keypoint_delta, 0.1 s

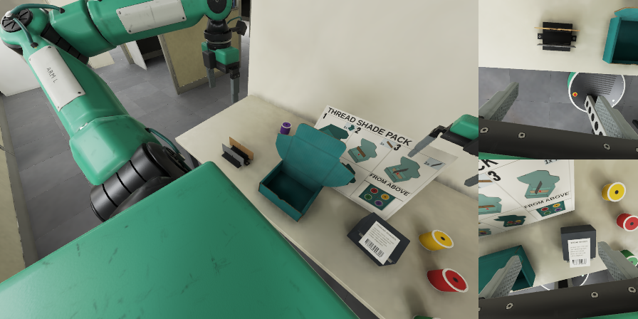R 522 332 248, 0 100 0, 64 0 -77, 110. L -52 256 490, 0 100 0, 64 0 -77, 110. Base. Head 50 51. Camera 644, 0 78 63, 100 0 0

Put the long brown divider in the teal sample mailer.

R511500497500499499500499499 L500500500500500500500500500 B494510500
